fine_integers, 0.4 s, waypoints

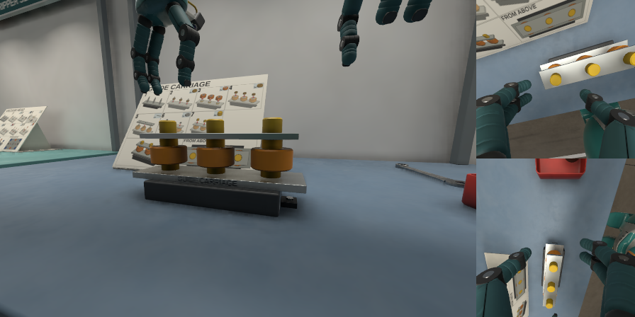R 427 -60 213, 0 -1 -100, -99 -14 1, 75, tips 0 -47 146, 12 45 147, -12 46 147. L 425 214 184, 2 2 -100, -34 -94 -3, 75, tips 0 47 145, 12 -45 146, -12 -45 146. Base. Camera 182 26 100, 95 27 -14, 28 -96 0
42695,-6028,21286,23625,-20542,52,7529,0,-4689,14568,1152,4534,14654,-1152,4568,14657,42476,21422,18412,-30673,5389,-263,7493,0,4670,14524,1151,-4533,14634,-1152,-4533,14639,0,0,0

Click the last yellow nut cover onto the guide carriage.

42713,-6007,21271,23596,-20538,55,7517,0,-4772,14529,1151,4597,14643,-1152,4581,14674,42459,28241,20957,-30938,5441,-166,7472,0,4646,14524,1151,-4544,14637,-1152,-4585,14600,0,-10,0
